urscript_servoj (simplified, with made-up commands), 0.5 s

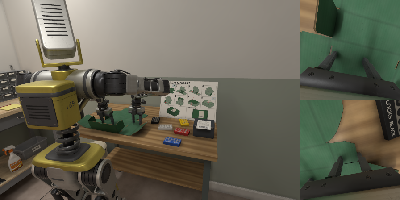R joints 74 34 -99 85 79 -69 64, 473 -152 14, 1 5 -100, -18 -98 -5, 44. L joints 70 26 -97 96 58 -71 67, 447 67 17, 22 -4 -98, -18 -98 0, 79. Torso joints 458. Base. Camera -550 -502 519, 93 22 -30, 22 -98 -5
right: servoj([1.2910, 0.5893, -1.7248, 1.4773, 1.3842, -1.2002, 1.1182])
right: rq_move(152)
left: servoj([1.2159, 0.4594, -1.6955, 1.6812, 1.0079, -1.2428, 1.1641])
left: rq_move(71)
set_torso([0.458])
set_base([0.000, 0.000, 0.0000])

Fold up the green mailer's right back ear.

right: servoj([1.2668, 0.6659, -1.6780, 1.5211, 1.4358, -1.1056, 1.0563])
right: rq_move(151)
left: servoj([1.1998, 0.4510, -1.7065, 1.6594, 1.0043, -1.2284, 1.1583])
left: rq_move(69)
set_torso([0.457])
set_base([0.000, 0.000, -0.0001])
